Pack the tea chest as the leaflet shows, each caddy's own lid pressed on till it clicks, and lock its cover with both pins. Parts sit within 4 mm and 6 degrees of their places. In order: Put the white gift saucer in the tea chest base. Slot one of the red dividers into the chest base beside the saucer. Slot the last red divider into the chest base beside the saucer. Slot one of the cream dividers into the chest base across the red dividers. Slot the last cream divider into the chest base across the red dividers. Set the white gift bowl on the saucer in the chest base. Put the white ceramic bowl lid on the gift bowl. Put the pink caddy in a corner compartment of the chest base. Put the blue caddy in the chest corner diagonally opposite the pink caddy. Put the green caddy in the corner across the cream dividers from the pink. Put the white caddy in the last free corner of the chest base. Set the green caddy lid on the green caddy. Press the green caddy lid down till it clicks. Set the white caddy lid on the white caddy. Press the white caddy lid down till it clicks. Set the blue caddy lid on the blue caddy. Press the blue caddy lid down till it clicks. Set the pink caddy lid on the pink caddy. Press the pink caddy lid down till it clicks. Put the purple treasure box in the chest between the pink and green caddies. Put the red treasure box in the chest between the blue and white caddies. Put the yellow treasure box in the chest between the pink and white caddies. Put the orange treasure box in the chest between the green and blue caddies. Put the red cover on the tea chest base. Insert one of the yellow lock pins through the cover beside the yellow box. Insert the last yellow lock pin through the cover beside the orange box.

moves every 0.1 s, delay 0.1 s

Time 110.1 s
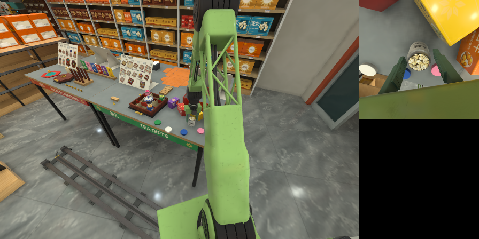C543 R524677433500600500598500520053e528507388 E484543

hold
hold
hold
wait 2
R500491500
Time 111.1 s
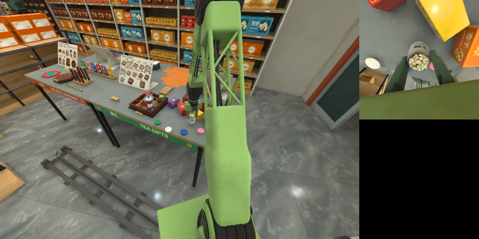C543 R523663433500600500596500528051e528499378 E484543

R470468515500484500500
R458485520500485500500
R452495522500486500500
R450500523500487500500
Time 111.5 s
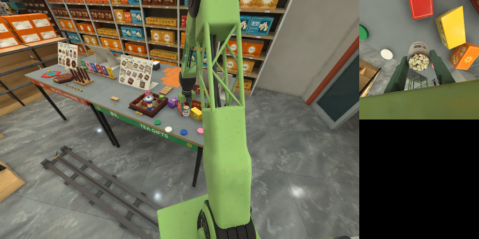C543 R507655441501600500588499548051e520498375 E484543

R450501524500487500500
R450499523501487501500
R450500523500487501500
R451500523500488500500
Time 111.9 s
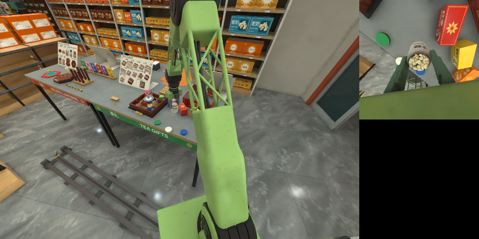C543 R485655450500600500577500564051e507503379 E484543

R451500524501488500500
R450501523501487501500
R450500523500487501500
R450500524500487500500
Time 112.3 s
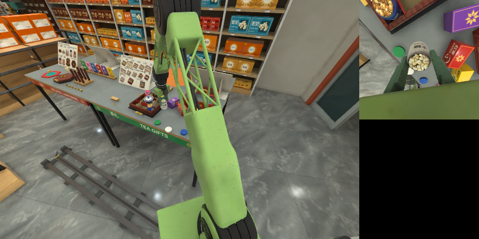C543 R464655460500600500563500577051e495511383 E484543

R450500524500487500500
R451500523501487501500
R451501523501487501500
R451500523500487500500
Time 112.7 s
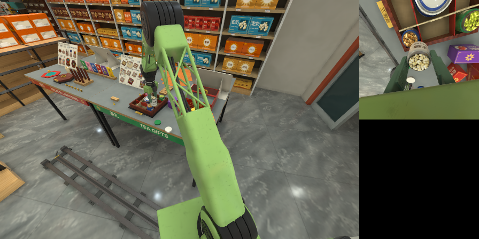C543 R443655470500600500547500588051e483521388 E484543

R450501523500488500500
R450500523500488501500
R451499523501487501500
R451500524501487500500
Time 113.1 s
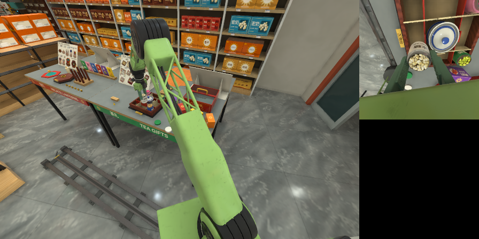C543 R422655480500600500530500595051e471533393 E484543

R452502522500487500500
R461511518500488500500
R474520513501489501500
R487520507501492501500
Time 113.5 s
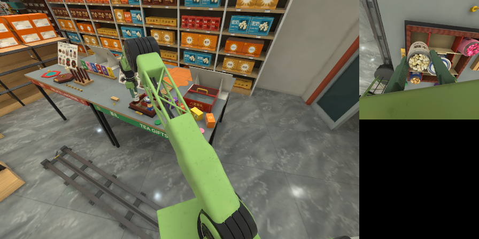C543 R405659488501600500512500599051e461548398 E484543

R496515502
R500508500500498500500
hold
R500500500500500500500
